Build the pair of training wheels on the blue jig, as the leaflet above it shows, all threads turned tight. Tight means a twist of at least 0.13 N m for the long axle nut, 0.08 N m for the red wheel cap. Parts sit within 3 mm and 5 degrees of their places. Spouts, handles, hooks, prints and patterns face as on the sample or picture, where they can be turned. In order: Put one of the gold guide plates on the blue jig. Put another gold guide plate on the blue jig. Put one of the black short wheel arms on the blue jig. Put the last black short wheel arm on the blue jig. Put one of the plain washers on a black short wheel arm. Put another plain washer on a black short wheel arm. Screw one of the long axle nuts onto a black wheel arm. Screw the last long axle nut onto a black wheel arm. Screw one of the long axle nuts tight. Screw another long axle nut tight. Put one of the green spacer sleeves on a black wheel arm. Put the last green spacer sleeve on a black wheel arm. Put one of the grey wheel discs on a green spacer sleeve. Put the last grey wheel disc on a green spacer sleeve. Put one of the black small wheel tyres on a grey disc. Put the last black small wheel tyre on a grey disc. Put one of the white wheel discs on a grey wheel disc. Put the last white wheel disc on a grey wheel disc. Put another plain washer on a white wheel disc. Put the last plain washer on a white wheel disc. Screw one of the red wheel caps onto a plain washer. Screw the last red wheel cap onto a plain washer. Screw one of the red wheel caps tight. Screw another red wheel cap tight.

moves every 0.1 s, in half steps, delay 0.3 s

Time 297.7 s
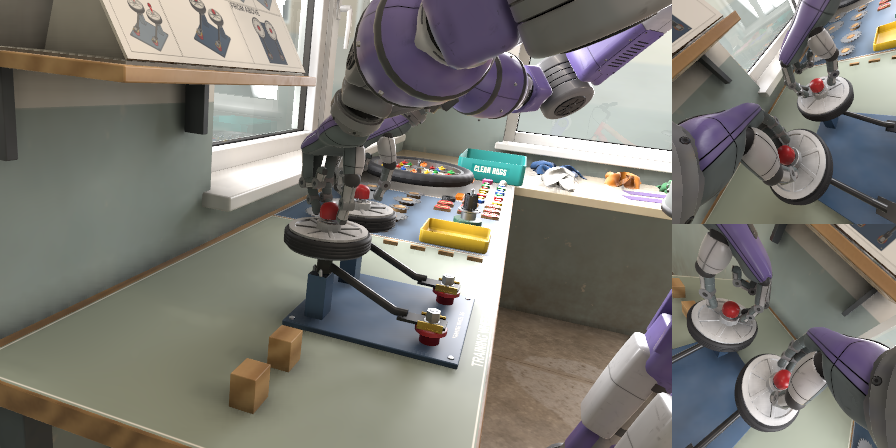C516 R515550462501600501401501483039t515520624i524574626m506573626r490540565e603500503 L503549427501600499558499418038t515480624i523427625m506427626r490460565e534484336

R498496504498410500500 L500502500498408500500
R498498500498404500500 L500502500498402500500e517540584
R498498500498400500500 L500502500498398500500
R498498500498396500500 L500502500496396500500
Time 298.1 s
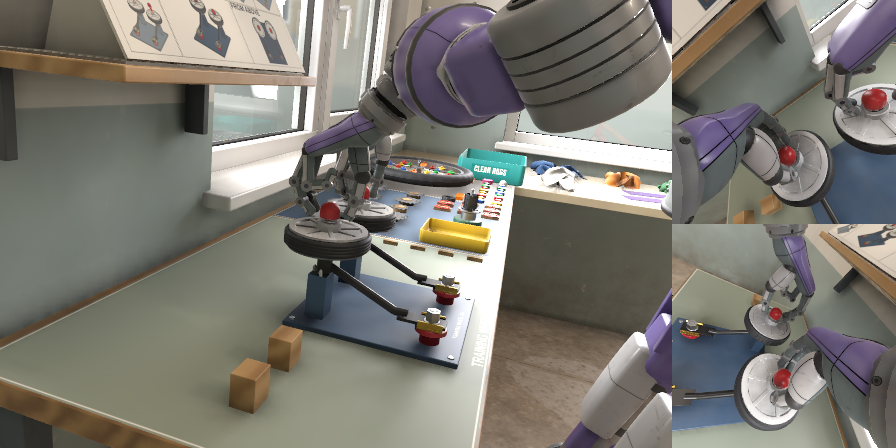C516 R515550462501600502434502425039t515520624i524574626m506573626r490540566e597489510 L503549427501600500596499473038t515480624i523427625m506427626r490460566e540495344

R498498500498408500500 L502502498496410500500
R498498498500450500500 L504502498496450500500
hold
R502500500502498500500
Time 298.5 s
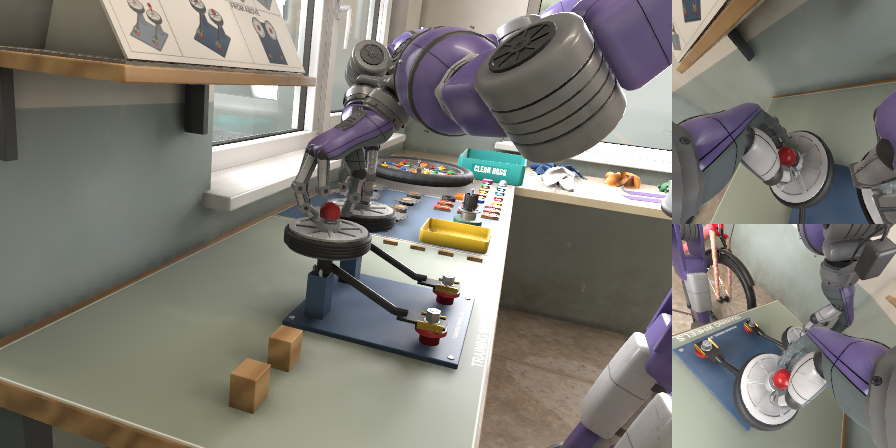C516 R515550462500600500508500400039t515520624i524574626m506573626r490540566e579485498 L502549427500600501586499551038t515480624i523427625m506427626r490460566e545504367

hold
L500500502
hold
Rt500502500i500497500m500497500 Lt500498500i500502500m500502500
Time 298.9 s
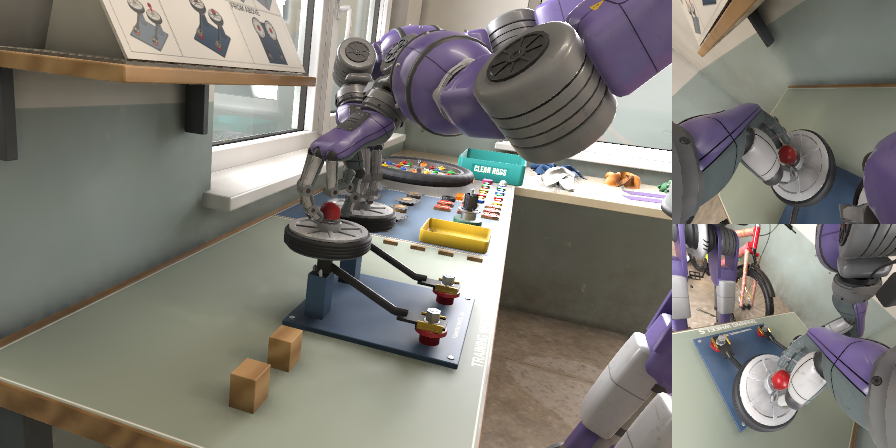C516 R515549462500600500515500401039t515520624i524574626m506573626r490540566e578485497 L503549427501600500582500557038t515480624i523427625m506427626r490460566e545504369

Rt500505500i500493500m500494500 Lt500495500i500505500m500505500
Rt500505500m500494500 L500500500502500502500i500505500m500505500
Rt500505500i500493499m500494499 Lt500495500i500505500m500506500e494496495
Rt500504500i500493499m500494499 Lt500496500i500505500m500506500
